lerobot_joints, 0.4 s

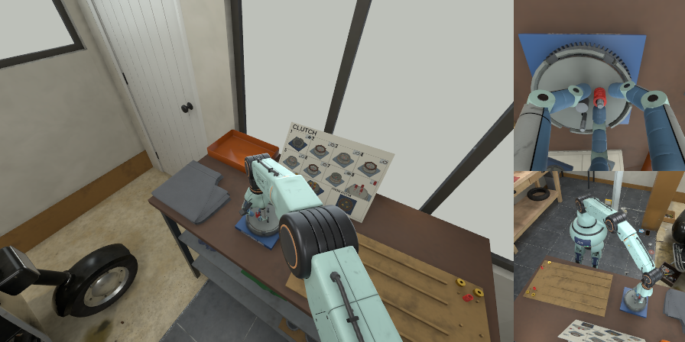R joints -49 70 45 -3 63 -10, 443 528 70, 0 1 -100, 49 87 0, 25, tips 0 -20 146, 18 11 147, -18 10 146. Torso joints 321. Base. Camera 36 256 776, 59 40 -70, 56 -83 0
{"j1.pos": -49.3, "j2.pos": 69.8, "j3.pos": 44.9, "j4.pos": -2.9, "j5.pos": 62.6, "j6.pos": -10.2, "grip.pos": 18, "thumb_x.pos": 0.0, "thumb_y.pos": -20.5, "thumb_z.pos": 146.1, "index_x.pos": 18.0, "index_y.pos": 10.9, "index_z.pos": 146.7, "middle_x.pos": -17.8, "middle_y.pos": 10.2, "middle_z.pos": 146.3, "t1.pos": 320.9, "forward.pos": 0.0, "left.pos": 0.0, "turn_left.pos": 0.0}

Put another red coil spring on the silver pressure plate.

{"j1.pos": -48.5, "j2.pos": 63.7, "j3.pos": 50.6, "j4.pos": -2.8, "j5.pos": 63.0, "j6.pos": -11.0, "grip.pos": 19, "thumb_x.pos": 0.0, "thumb_y.pos": -21.2, "thumb_z.pos": 146.1, "index_x.pos": 18.9, "index_y.pos": 10.9, "index_z.pos": 146.8, "middle_x.pos": -18.8, "middle_y.pos": 11.2, "middle_z.pos": 146.3, "t1.pos": 321.0, "forward.pos": -0.1, "left.pos": -0.1, "turn_left.pos": 0.0}
